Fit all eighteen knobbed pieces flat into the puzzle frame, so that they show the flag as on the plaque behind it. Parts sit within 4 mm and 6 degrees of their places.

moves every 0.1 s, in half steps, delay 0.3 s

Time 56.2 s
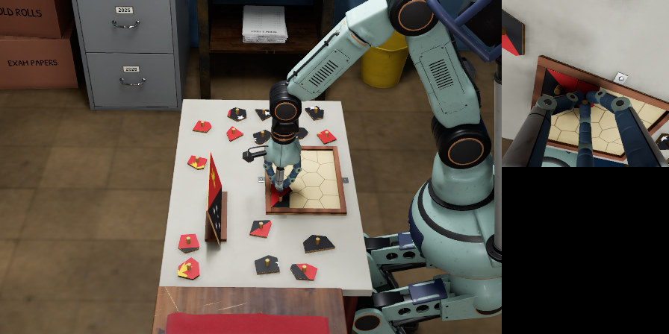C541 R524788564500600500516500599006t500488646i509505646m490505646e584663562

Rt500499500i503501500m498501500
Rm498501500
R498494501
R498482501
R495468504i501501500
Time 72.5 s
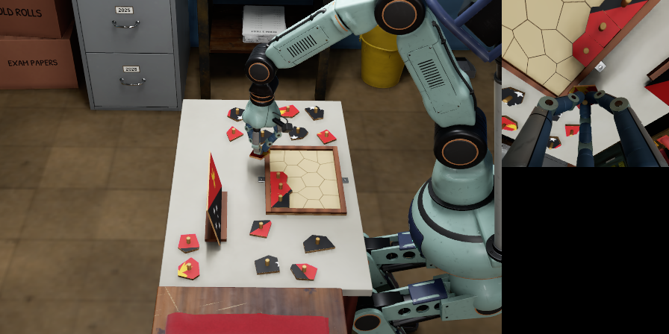C541 R513778587500600500404500472004t500490646i508504646m490506646e580665568

R519528498499480498500
R511528500499490498500
R504522498500496500500
R502516499
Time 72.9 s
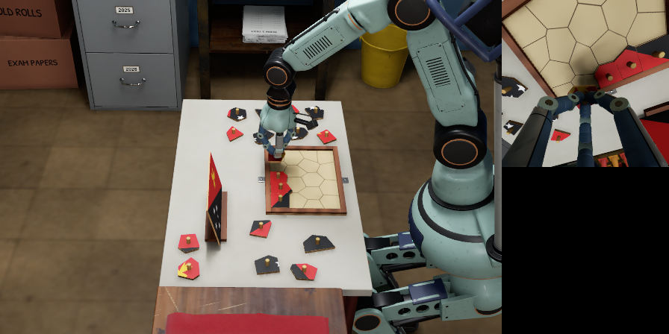C541 R522781586500600500418500442004t500490646i508504646m490506646e586662567

R500508500
hold
hold
hold
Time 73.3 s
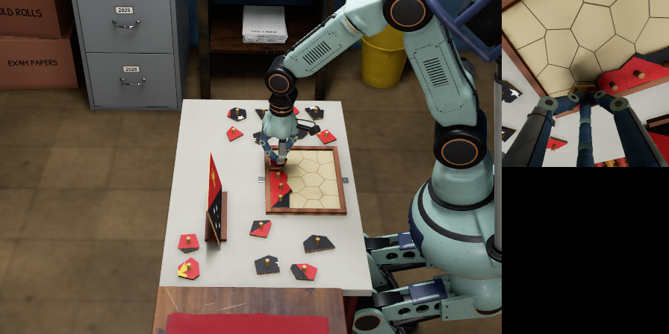C541 R523785586500600500420500440004t500490646i508504646m490506646e584663567

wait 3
R501504497500502500500
R501508497
R501508497500502500500
R500508500
R497508499
R497506497
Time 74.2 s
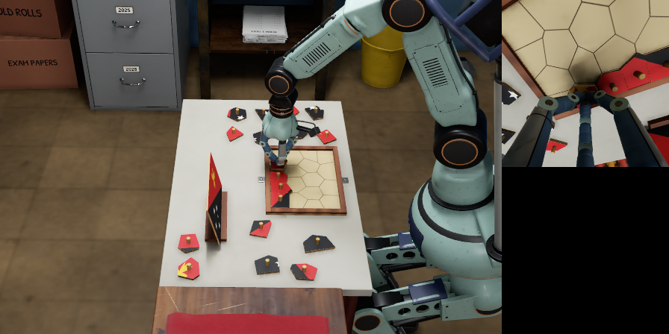C541 R523786586500600500420500441004t500490646i508504646m490506646e583663567

R498504496
R499504498
hold
hold
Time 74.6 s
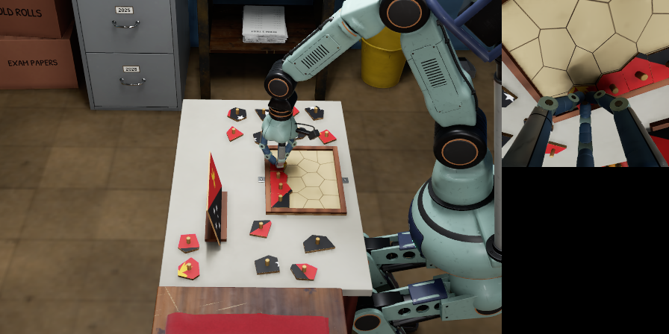C541 R523788585500600500419500441004t500490646i508504646m490506646e582664568

Rt500506497i492496496m508495496
Rt500501500i499500500m501500500
Rt500498500i502501500m498501500
Rt500496500i503502500m497502500
Rt500495500i506503500m496503500
Rt500495500i506503500m496503500
Ri505503500m498501500
hold
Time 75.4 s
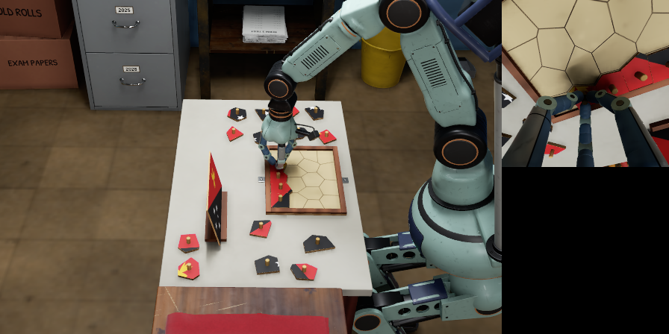C541 R523788585500600500419500441009t500487646i510506647m488507646e582664568

R500494500i501501500
R500482500
R503468503500504500500i499500500
R508460507500512500500
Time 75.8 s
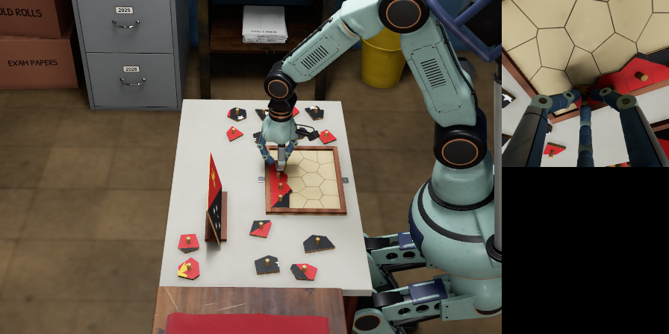C541 R523788585500600500419500441018t500483646i515509646m485509646e582664568

R516462515500524500500
R525470526502538499500
R536482536502552499500
R547492545500566500500
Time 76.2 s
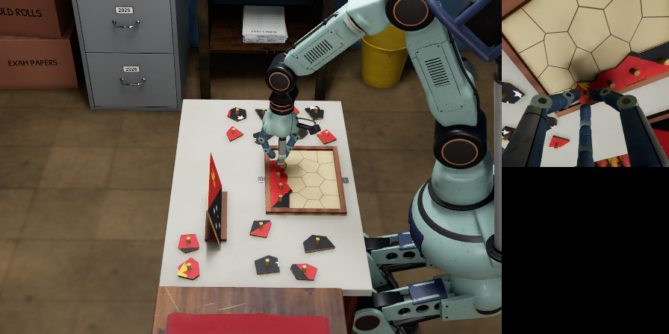C541 R524782586500600500417500444019t500482646i515509646m485509646e586662567

R553498549500574500500
R552500551499576498500
R551500550499576498500
R553502551502576499500
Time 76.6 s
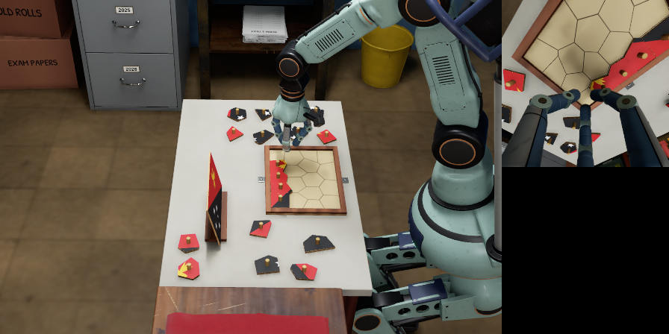C541 R530778592500600500404500472018t500482646i515509646m485509646e592659566

R553500551502576499500
R552500551502576499500
R547502547501572497500
R543504542501562497500
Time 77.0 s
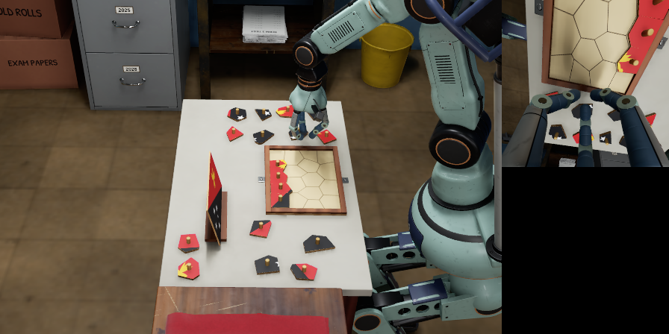C541 R543778604500600500407500536018t500482646i515509646m485509646e596658566

R535510535500550500500
R527516525500538500500
R518518516502526499500
R509512509502514499500
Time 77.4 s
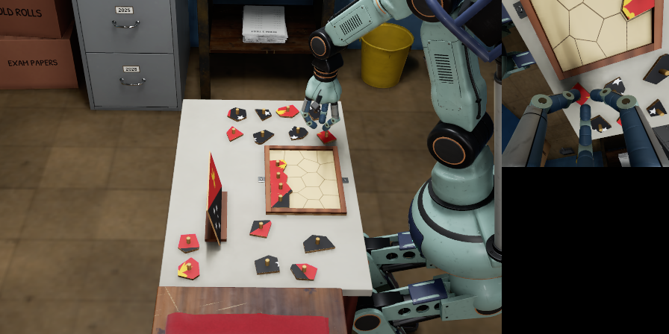C541 R553778614501600500438501578018t500482646i515509646m485509646e597657567

R503506503
hold
R500500500500500500500
R500500500
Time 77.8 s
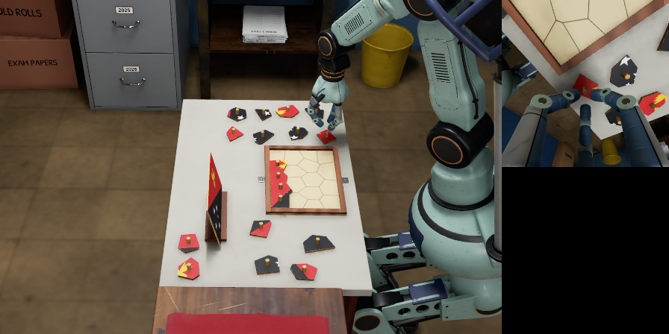C541 R557781618501600500456501590018t500482646i515509646m485509646e596658569

hold
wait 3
R500510500
R500520500
R502528499
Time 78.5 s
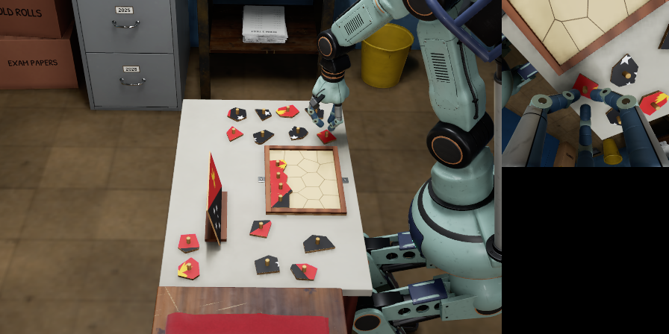C541 R557781618501600500456501590018t500482646i515509646m485509646e596658569

R502528499
R500524500
R498516501
R499508498
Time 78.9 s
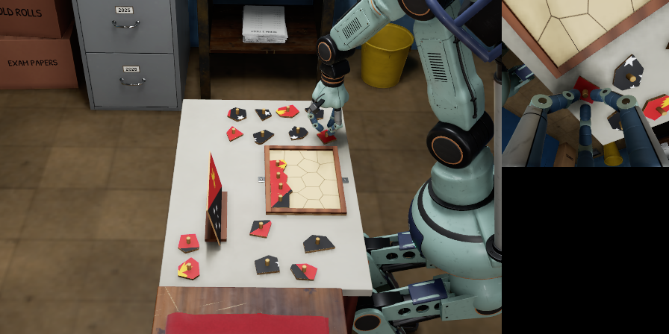C541 R558786618501600500456501590018t500482646i515509646m485509646e594659571

hold
R500500500
hold
Rt500505500i496497500m504498500
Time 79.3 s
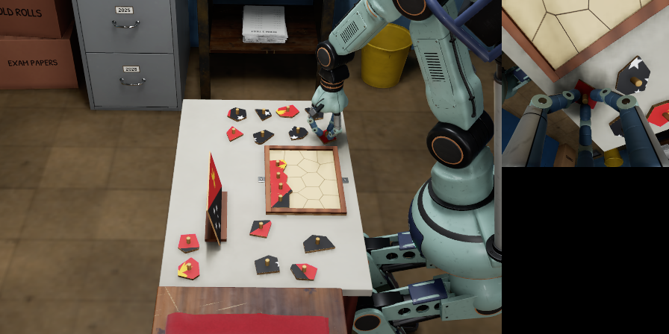C541 R558789618501600500456501590018t500482646i515509646m485509646e592660573

hold
Rt500505500i496497500m504498500
Rt500505500i496498500m504498500
Rt500505500i496498500m504498500
Rt500501500i499500500m500499500
Rt500504497i493496496m506496496
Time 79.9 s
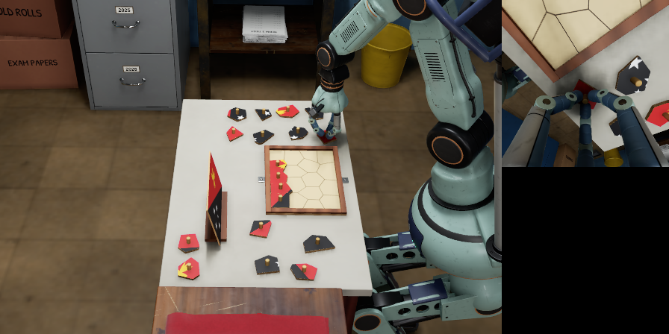C541 R558789618501600500456501590010t500487646i511506647m489507646e592660573

Rt500509495i487492492m512492492
R500500500t500513493i484490489m516491489
R500488500t500512493
R500474500i485492490
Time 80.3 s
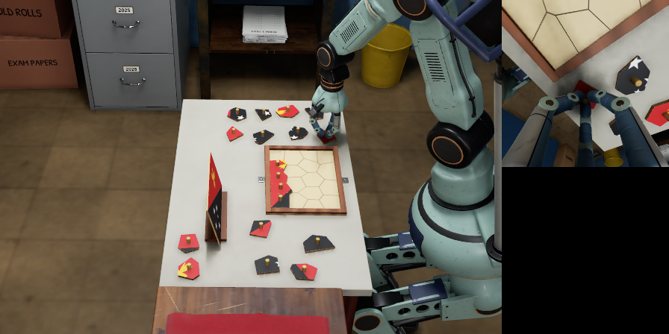C541 R558789618501600500456501590006t500489647i510506647m490506647e592660573

R497462497500492500500m515492491
R491458495500482500500t500511494
R484462490500466500500
R476470487500448500500
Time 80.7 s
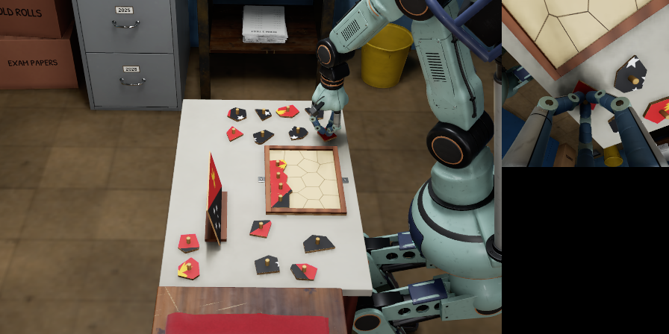C541 R558786618501600500456501590004t500490646i508505646m491505646e593659572

R468484482500432500500
R463496477500420500500
R461500476500414500500
R461500476500414500500
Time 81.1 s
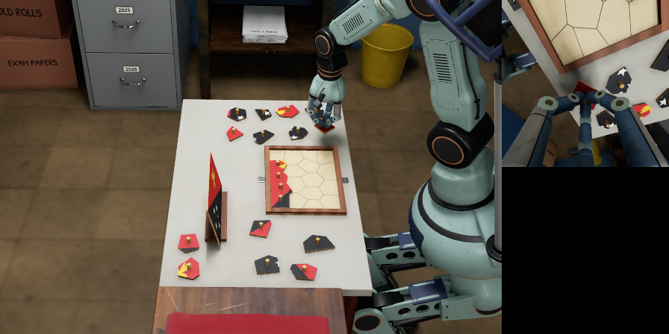C541 R554778616500600500435500576004t500490646i508505646m491506646e597657568

R461500476498414501500
R461500476498414501500
R461500476500414500500
R461500476500414500500
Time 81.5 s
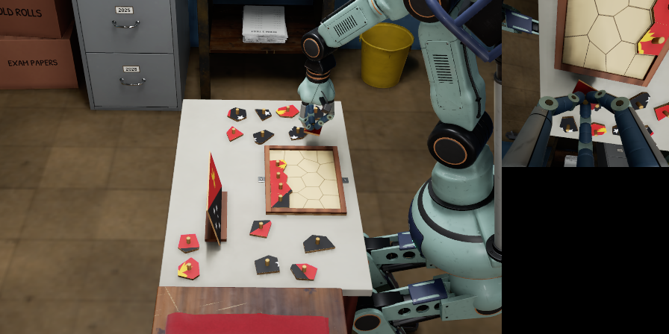C541 R546778611501600501403500524004t500490646i508505646m491506646e596658568

R461500476500412500500
R461500476498414501500
R460500474498414501500
R463500475500416500500
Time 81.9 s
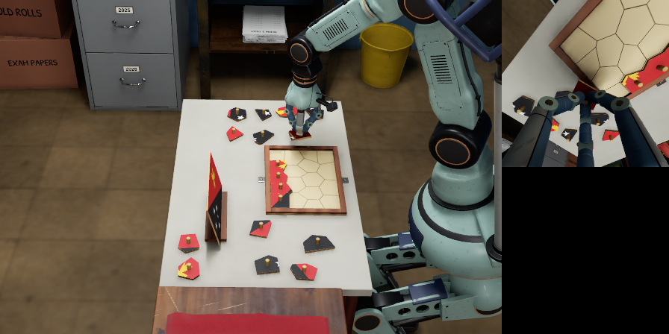C541 R537778606501600500408501460004t500490646i508505646m491506646e593659568

R466500478501422502500
R470502483499434503500
R476510487500450500500
R484522490500464500500
